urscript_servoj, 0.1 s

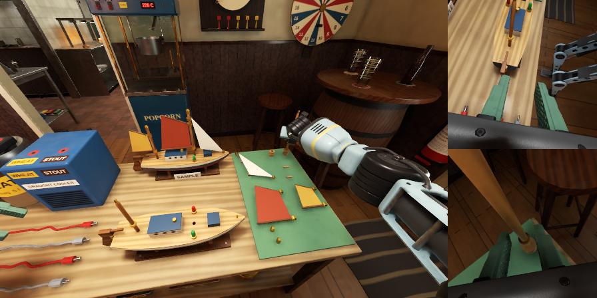R joints 100 26 -82 34 -132 46 52, 793 -429 116, 62 -32 -72, -47 -88 0, 32. L joints 109 89 -81 104 135 -82 103, 395 389 272, 0 -71 -71, -100 0 0, 34. Torso joints 425. Base. Head -8 39. Camera 189 -11 585, 77 -10 -63, -13 -99 0
servoj([1.7446, 0.4551, -1.4365, 0.5881, -2.3036, 0.8100, 0.9013]) # right
rq_move(181) # right
servoj([1.8969, 1.5616, -1.4057, 1.8169, 2.3480, -1.4358, 1.7981]) # left
rq_move(176) # left
set_torso([0.425])
set_base([0.000, 0.000, 0.0000])
set_head([-0.1340, 0.6857])

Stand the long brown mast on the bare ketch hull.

servoj([1.7468, 0.4049, -1.4235, 0.4773, -2.2773, 0.7650, 0.8410]) # right
rq_move(193) # right
set_head([-0.1329, 0.6840])
